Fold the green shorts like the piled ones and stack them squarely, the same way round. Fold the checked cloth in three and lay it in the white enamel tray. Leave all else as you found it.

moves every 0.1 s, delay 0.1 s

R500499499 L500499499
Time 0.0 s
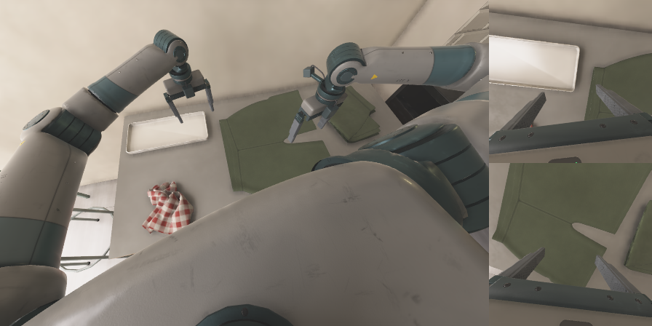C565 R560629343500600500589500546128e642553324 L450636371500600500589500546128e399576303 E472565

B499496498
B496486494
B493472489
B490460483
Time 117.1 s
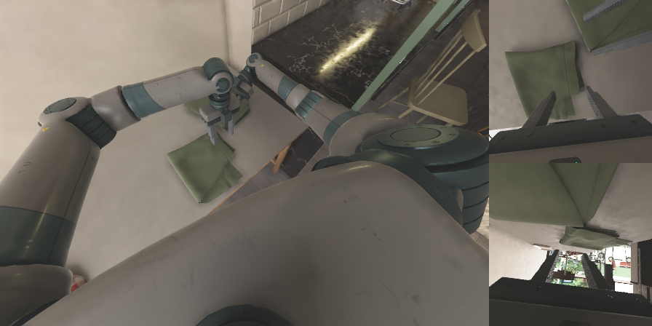C565 R472643379439544434574502433057e562607354 L478640346494600495578508562075e408573307 E472565

R518488493514485492500 L469489491505498495500
R519488491514485492503 L463490487504498495500
R521489488513485493500e511479511 L458491485504498495500e451498471
R520489486513486493500e514476512 L455492484504499495500e450497468
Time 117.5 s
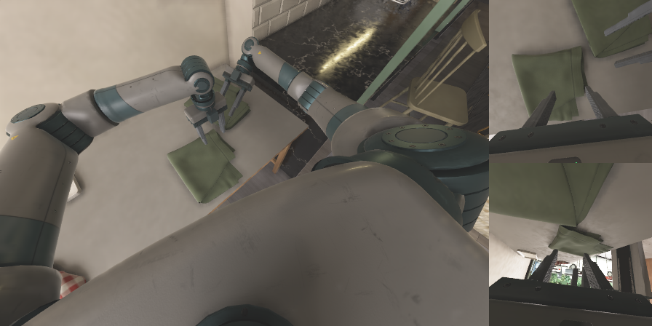C565 R478639378455560434584504446063e564600358 L469637344500600500577500564075e396572301 E472565

R520490485512487493500e517474511 L453493483503499496500
R520491484511488494505e516475510 L453494482503499496500
R520491484510488494500e514478508 L453494482503499496500
R519492484509489494500 L454494483503499496500
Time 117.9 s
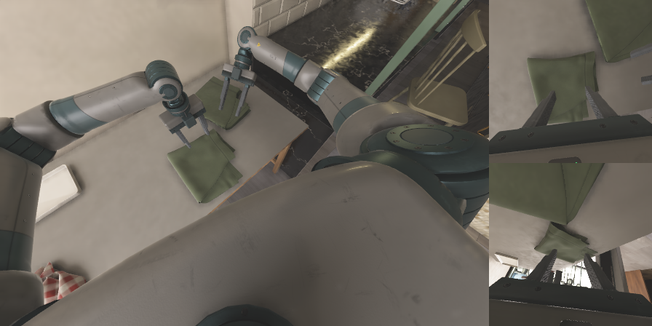C565 R485636374471572438592504461068e570592361 L454634339505600505576493565075e379571290 E472565

R516492485508490495500 L458495485502499497500
R514493487507492496500e507488504 L464496486502499498500
R511494489505494497500e506490503 L473497489501499498500
R508496492504495498503 L480498492
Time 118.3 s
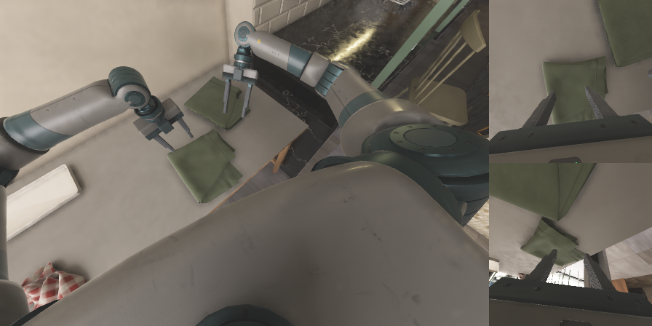C565 R491634369482580443596501472068e575587363 L440633334509599508575488565075e366571278 E472565

R504497495 L488499495501500499500
R502498497 L494499497
hold
hold
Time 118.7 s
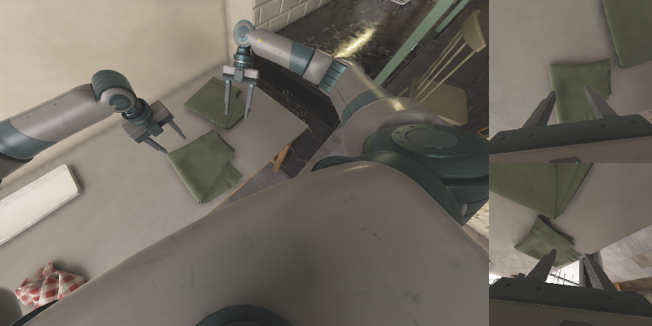C565 R493633368486582445597501476071e576586363 L435633332510599509574486565075e362571272 E472565

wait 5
R499499498 L499500499
R498499498
hold
hold
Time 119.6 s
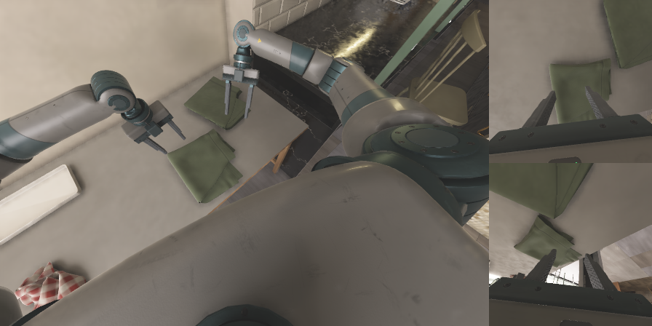C565 R493633367486582445597501476071e576586363 L434633332510599509574486565075e362571272 E472565

L500499498
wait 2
R499499491503498500500 L498502499
R497499481507496501500 L495506498
R495499469511492503500 L491511498
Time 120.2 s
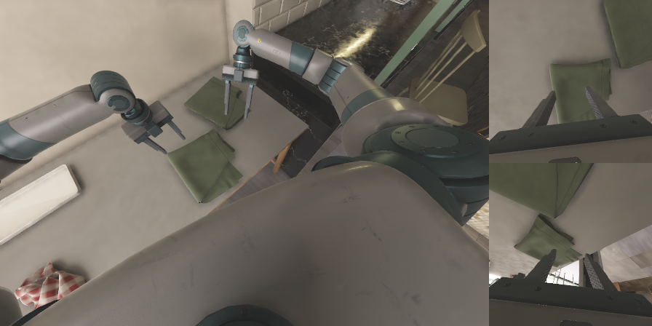C565 R492633367486582445597501477071e576586363 L434633332510599509574486565075e362571272 E472565

R494499462514490504500 L489514497500501500500
R493500457516489505500 L488515498
R492502456517489505500 L487516498500501500500
R491503456517488505500 L487516498500501500500
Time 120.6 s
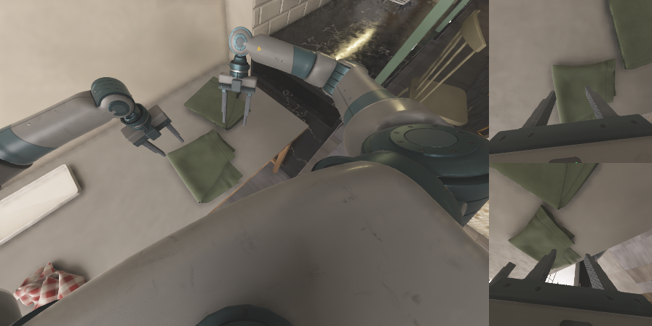C565 R491633356488589457599507487071e580586362 L431637332510599509575486565075e361573269 E472565

R491503457517488505500 L488515497500501500497
R489502459517488505500 L489514498
R489503460516488505500 L490513498500501500500
R488504462516488505500 L491513498500501500500
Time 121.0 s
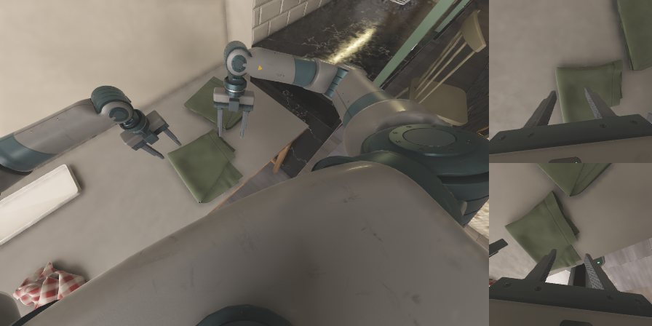C565 R488634342488596474599514503071e579588361 L427642331511599509576486564072e359576266 E472565

R488504463516488505500 L492513498500501500500
R486504465517488505500 L493512498501502500500
R485504467517488505500 L495511498
R482505468517488504500e459510501 L497510498
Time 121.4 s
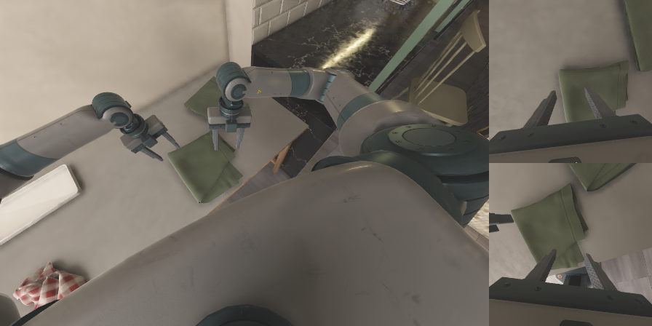C565 R483636330484598491597517519071e571592361 L424647331511599509576486563072e358578264 E472565

R479506468515488503500e452498506 L498509499500501500500
R474508466512488499500e436484511 L499509499
R470510464508489495500e423473511 L500509500
R467513462506490492500e414470506 L500509500
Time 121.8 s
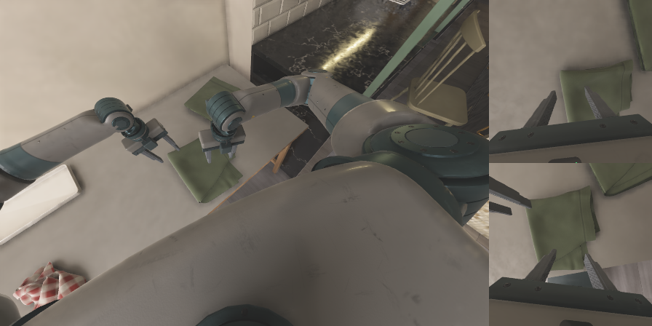C565 R476638320481598507592515535071e555593363 L423651331511599509577486562072e358579263 E472565

R465515462505491491500e413475497 L500508500
R465517462505491491500e415478490 L501507499
R466518462505491491500e418483482 L501506499
R467521464505490490500e424490475 L501507499
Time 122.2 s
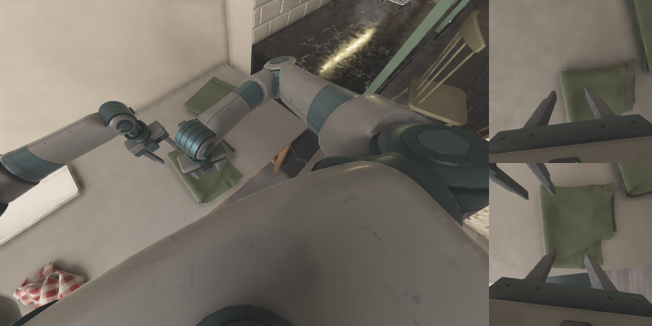C565 R465644307490599512589504546071e527584363 L423654331511599509577486562072e359581262 E472565

R469524466505489490500e429490471 L501509500
R477530475505490490500e444492474 L502514500
R486535484504491492500e462498479 L502518500
R495538493503494495500 L503522500
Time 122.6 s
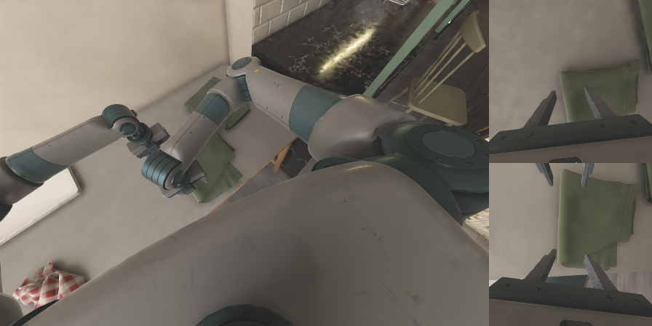C565 R454653296501598518581488557071e499580353 L424658331511599509577486562072e360583262 E472565

R500537498 L503524501
R502530500 L503522501e505510501
R503522501 L502518501e504507501
R502513500 L501510500
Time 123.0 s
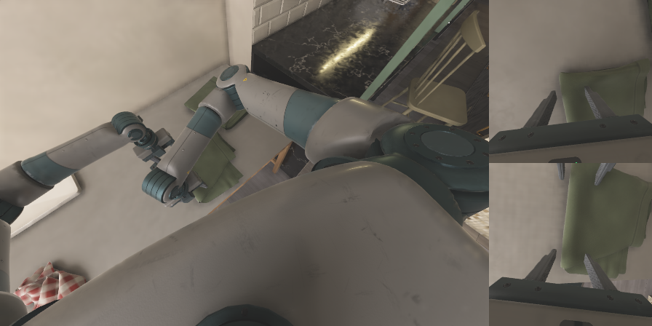C565 R453664295504598520579484560071e497584350 L424665332511599508577486562072e362586262 E472565

hold
hold
hold
hold
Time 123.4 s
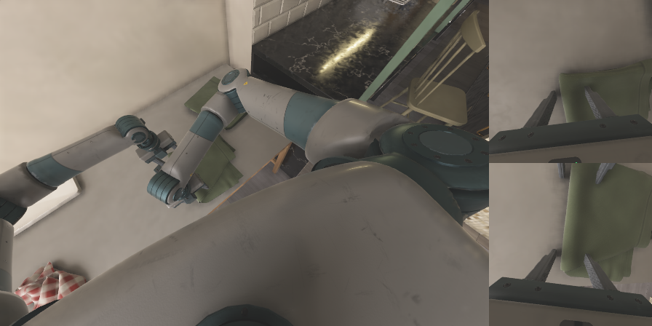C565 R454667295504598520579485560071e498586350 L424668332511599509577486562072e362587262 E472565

hold
hold
R502499501 L502499500
hold
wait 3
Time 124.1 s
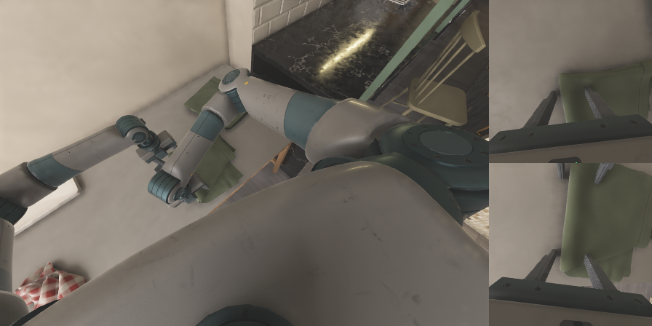C565 R454667295503598520579485560071e499586350 L424668332511599509577486562072e362587262 E472565

R502499500500500500493 L503499502501500499492
R503499501501501499485 L504499503502500498484
R504499502 L504499504502500497500
R504499503502501498492 L504499503502500497492
R504498503503500497500 L504499503503500497500
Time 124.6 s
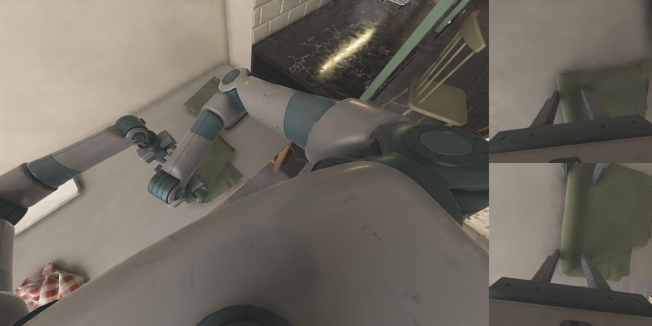C565 R454667296504598521579484559056e498586350 L425668333513599510577483561056e362588262 E472565

R504498503503500496490 L504499503504500496490
R504498503504501495490 L504498503504500496490
R504499503505501494492 L504498504505500495492
R504499502506501493500 L505498504506500493500
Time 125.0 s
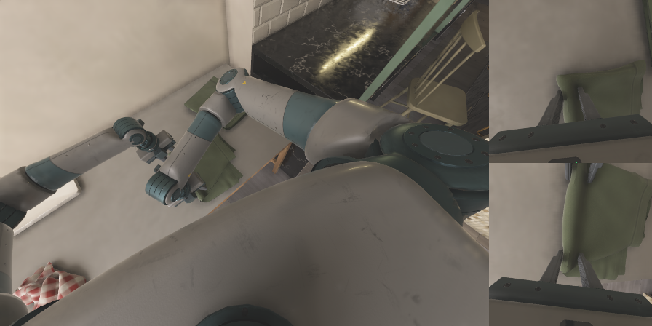C565 R455667297509597524578479558038e496585349 L426668334517598514576478561038e361589260 E472565

R505499503506501492493 L504499503507500492493
R505499502506502492500e483495489 L504499503507500490500
R505499503506502493493e484492491 L504498503508500490492
R505500503 L505499504506500492500
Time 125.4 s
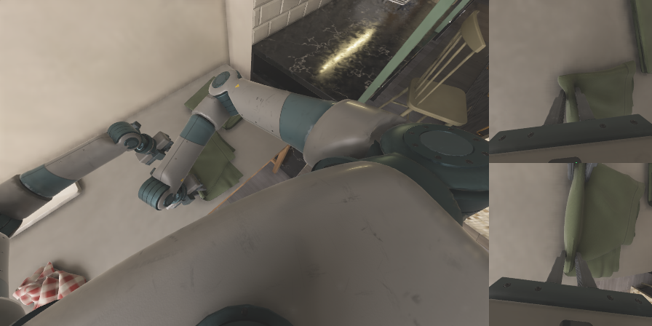C565 R456667298517594530577468555024e491584346 L427667335526595520574467559024e359591254 E472565

R505501504502500497491 L505500504504500496491
R504501503501500499491 L505501504502500499491
R503502503500500500494 L503503502500500500494
R502501501500500500494 L502503501500500500494
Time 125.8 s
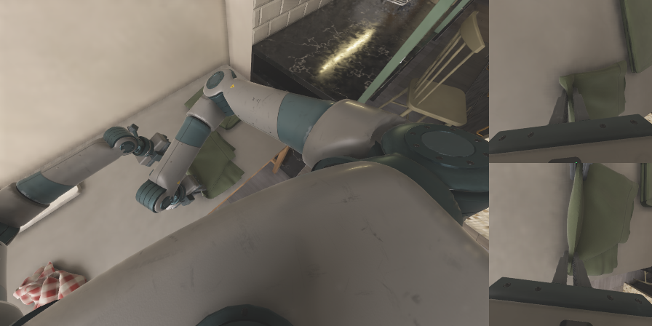C565 R457667299521592533576463554011e489583345 L428667337532591525571459557013e359592251 E472565

R502501500500500500495 L501502500500500500494
R501500500500500500495
R501500500500500500495
hold
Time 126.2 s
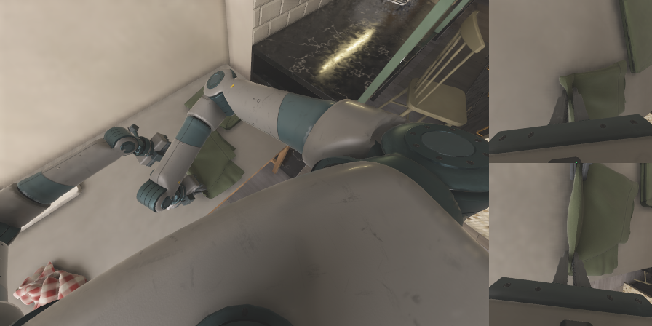C565 R458668300521592534576463554010e489583345 L428667337533591526571459556012e359592251 E472565

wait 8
R503493501 L503495501
R505485503e498481507 L505486503
R508475506e497468511 L508476506
R511467509e500463514 L511467509
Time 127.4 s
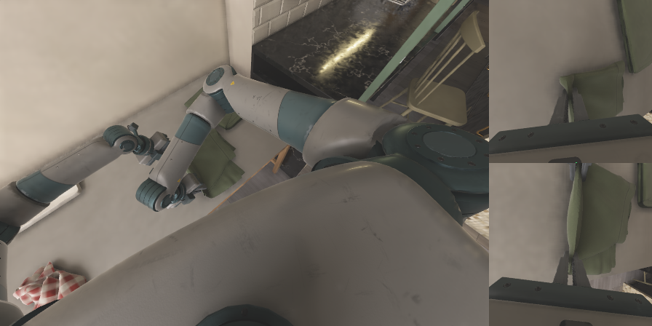C565 R458665300521592534576463554009e489581345 L429665337532591525571459557011e359592251 E472565

R515464511e507466517 L515463512
R518463514e510462519 L518463515
R521465516e510455519 L520465517
R521466517e513457519 L521466518
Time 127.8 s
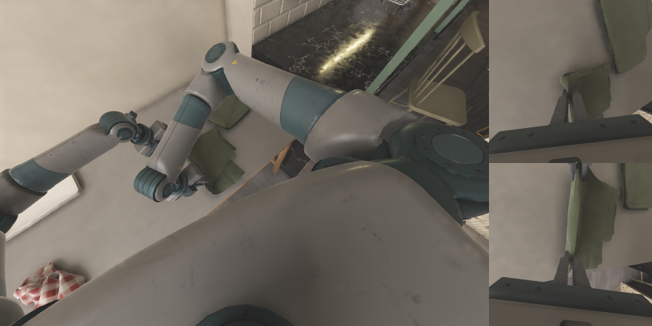C565 R464652305520592533576464554009e491565352 L435652342532591525571459557010e360587259 E472565

R522467517e518464519 L521466518
R522467517e522469519 L522466518
R522466517 L521466518
R521465517 L521466517
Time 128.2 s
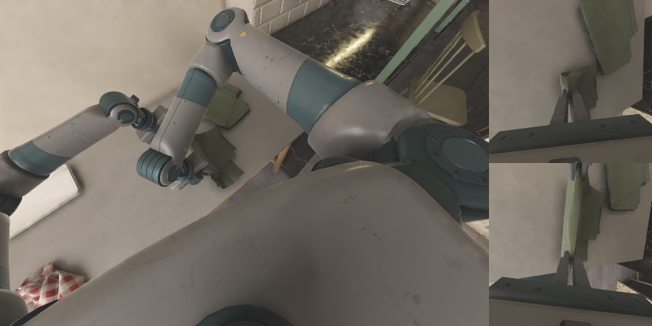C565 R470642310520592533576464554009e495556356 L441643347532591525571459557010e362583266 E472565

R521465516 L520465517
R520465516 L519464516
R520464515 L519464516e512479525
R519464515 L519464515
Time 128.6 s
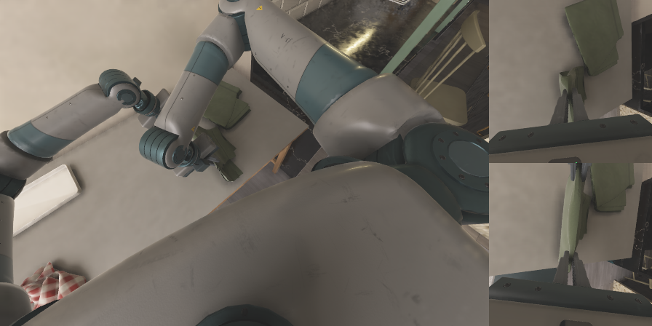C565 R476631316521592533576464554009e503546362 L447632353532591525572459557010e366578274 E472565

R518463514 L518463515
R518463514 L518462515
R518463514e527455505 L517462514
R517463513e527451503 L517463514
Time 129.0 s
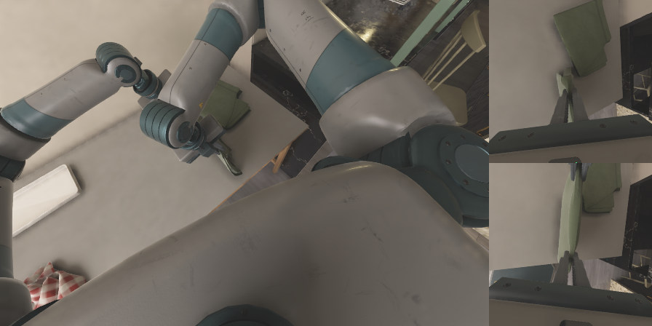C565 R482619321520592533576464554009e512536365 L453620358532591525572459557010e370571282 E472565

R515466511e525457501 L515466512
R513471509e525469502 L513471510
R510478507e520481502 L510477507
R507484505 L507483505
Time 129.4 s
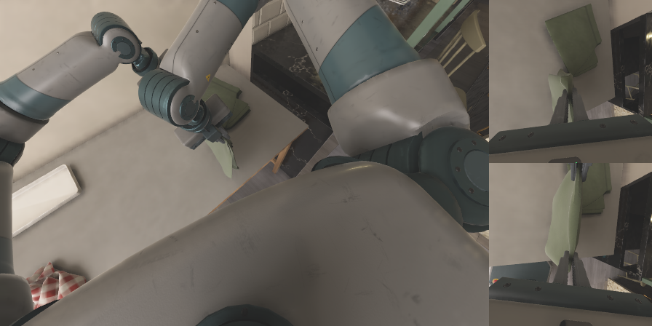C565 R487608325521592533576463554009e522520366 L458608362532591525572459557010e375563289 E472565

R504490502 L504489503
R502494500
hold
hold
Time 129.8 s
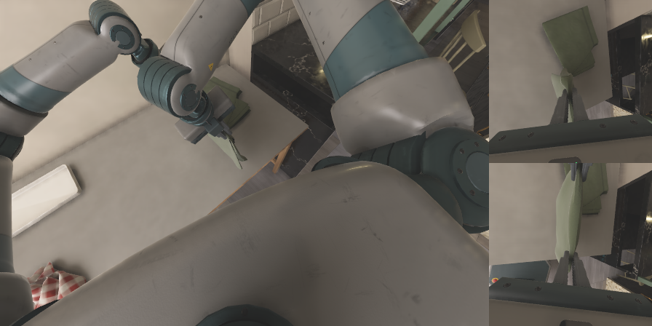C565 R487606326521592533576463554009e524519366 L459606363532591525572459557010e376562290 E472565

hold
hold
hold
hold
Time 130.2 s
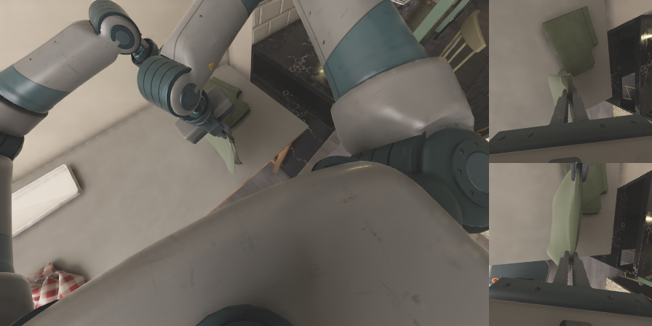C565 R488605326521592533576463554009e524518366 L459606363532591525572459557010e376562290 E472565

hold
hold
hold
hold
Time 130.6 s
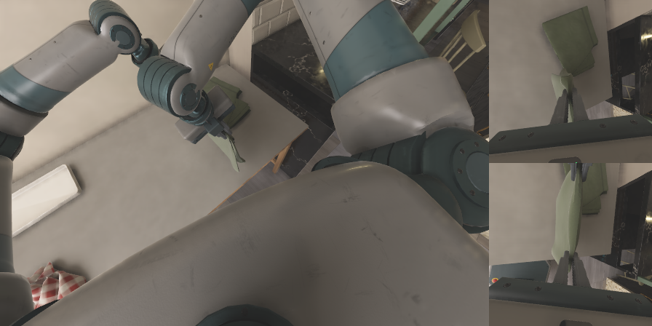C565 R488605326521592533576463554009e524518366 L459606363532591525572459557010e376562290 E472565

hold
hold
hold
hold
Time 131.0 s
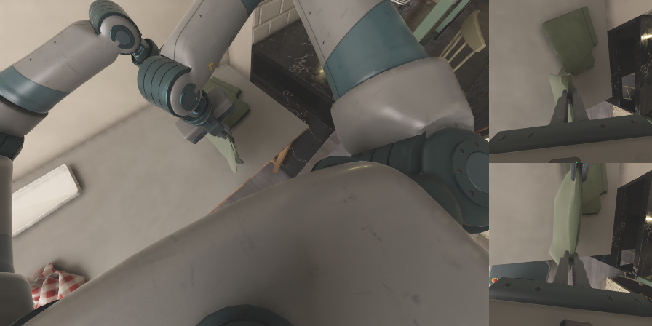C565 R488605326521592533576463554009e524518366 L459606363532591525572459557010e376562290 E472565

hold
hold
hold
hold
